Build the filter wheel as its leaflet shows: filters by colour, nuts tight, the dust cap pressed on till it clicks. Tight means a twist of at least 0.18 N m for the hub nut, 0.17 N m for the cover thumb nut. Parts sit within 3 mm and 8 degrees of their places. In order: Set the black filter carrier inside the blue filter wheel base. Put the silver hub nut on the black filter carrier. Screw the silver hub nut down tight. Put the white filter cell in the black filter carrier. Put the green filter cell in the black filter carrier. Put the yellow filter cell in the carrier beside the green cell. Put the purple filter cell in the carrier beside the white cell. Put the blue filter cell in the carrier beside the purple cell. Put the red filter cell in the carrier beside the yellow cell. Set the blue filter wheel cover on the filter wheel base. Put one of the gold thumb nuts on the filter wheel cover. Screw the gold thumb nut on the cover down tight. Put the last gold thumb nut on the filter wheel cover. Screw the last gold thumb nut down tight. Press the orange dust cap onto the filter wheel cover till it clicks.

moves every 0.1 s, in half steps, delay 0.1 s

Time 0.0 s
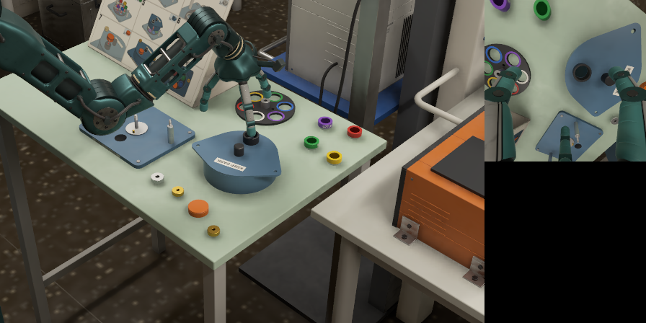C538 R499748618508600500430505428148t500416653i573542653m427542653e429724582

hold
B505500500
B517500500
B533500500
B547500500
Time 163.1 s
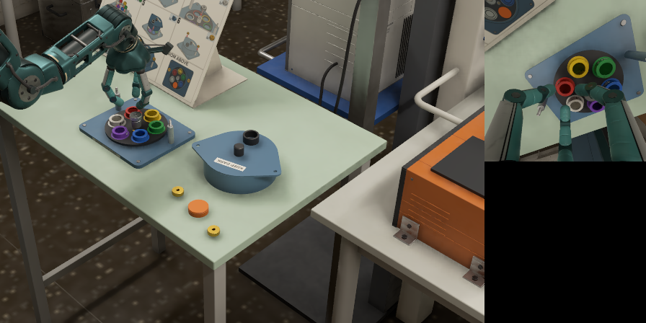C538 R435758643500600500477500403039t500472652i524514652m476514652e392703573

Rm498501501
Ri501501500
hold
R502500498t500502500i498499500m503498500
R512494494505502497500i497498499m503498499
R523488489510506492500t500508497i489493496m512493495
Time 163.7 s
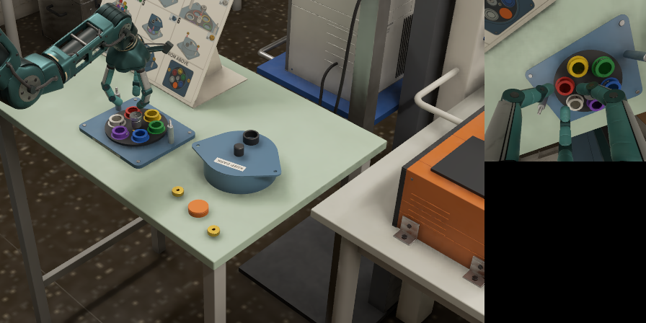C538 R436758643500600500477500403040t500472652i525514652m476514653e392703572

R539480480515512487500t500503500i498499500m502499500
R552476471518516484500t500505499i494496498m507496498
R564472463522520482500t500498502i503502502m496502502
R567476458523522481500
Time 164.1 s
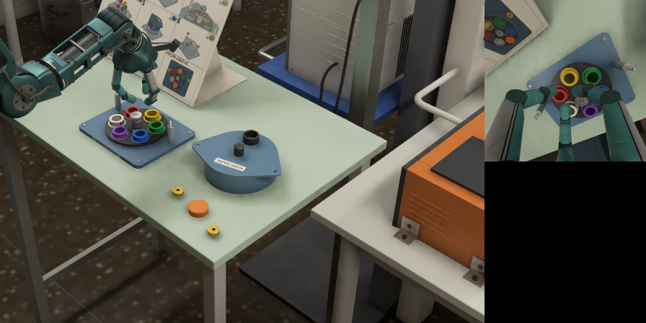C538 R445753638510599511469514406027t500477651i518511650m482510651e390706565

R568480452522524482500
R570484444520526484500i502501501
R574488437517528487500
R575492431514530493500
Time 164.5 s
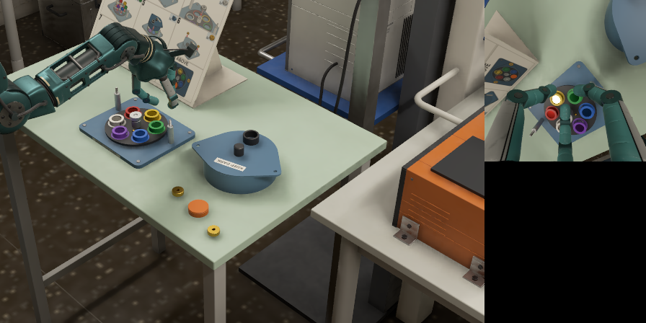C538 R460749628525594524456533416033t500475653i521512652m479512652e388708557

R577494429508532500500
R581496432503532507500
R580494436495530513500
R577492439489526520500
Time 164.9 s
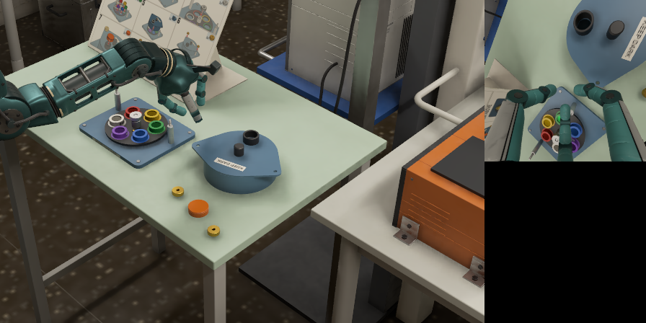C538 R477748613528593522438536430034t500475653i522512652m478512652e394707556

R572488444486524524500
R565484449486524526500
R558486454486524526500
R553494457486522524500
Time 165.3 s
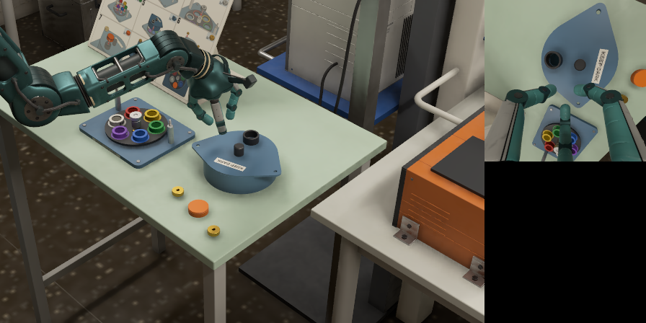C538 R491745602514598510422517440034t500475653i522512652m478512652e410699560

R540508468487518520500
R525520479490512516500
R512524490493508511500
R505518497
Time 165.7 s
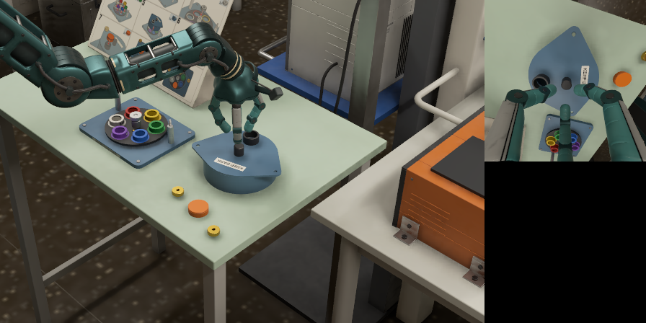C538 R498748595501600501414501449034t500475653i522513652m478512652e421692563

R500508500498502500500
R500502500
hold
hold
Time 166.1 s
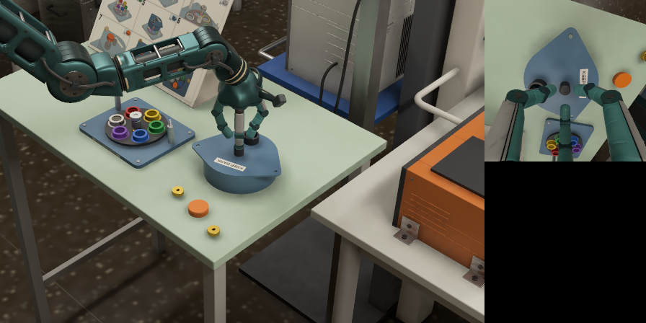C538 R498750595500600500413500451034t500475653i522513652m478512652e421692563

R500512500
R500524502
R498532502
R500530502t500503500i498499500m502499500
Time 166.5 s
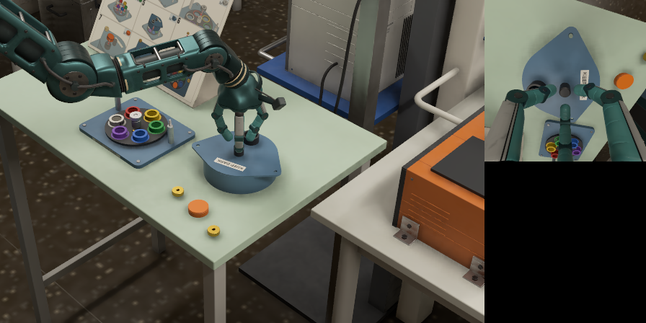C538 R498753595500600500413500451034t500475653i522513652m478512652e421692563

R500522500t500503499i497498499m502499499
R500512500t500507497i491495496m508495497
Rt500501500i499499500m501500500
R500502500t500504499i495497498m504497498
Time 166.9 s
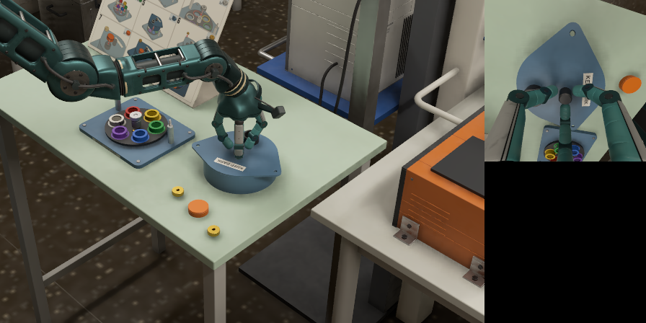C538 R498757595500600500413500450023t500480651i517510650m483510651e421692563

Rt500507497i492495496m508495496
R500500500t500515493i482490490m518490490
Rt500516492i480488487m520489488
Rt500511495i485491491m515492492
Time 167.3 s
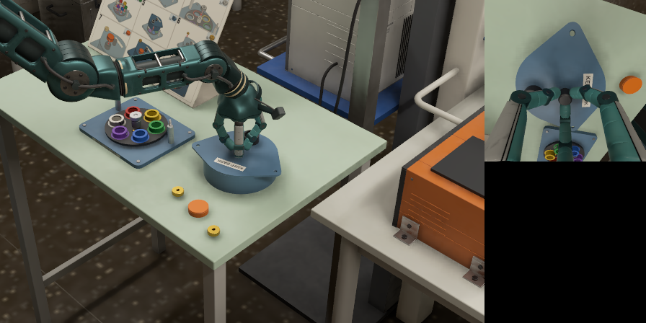C538 R498757595500600500413500450016t500484650i514508650m486508650e421692563

Rt500511495
Ri484491491m516491492
Rt500512494i483490490m516491490
Rm517490490
Ri482490489
R500498500t500513493i482489488m518490489
R500494500t500514493i481489488m519490488
R500492500m519489488
R500488500t500516492i479488486m521488487
R500486500500494500500t500517491i477487485m522487485
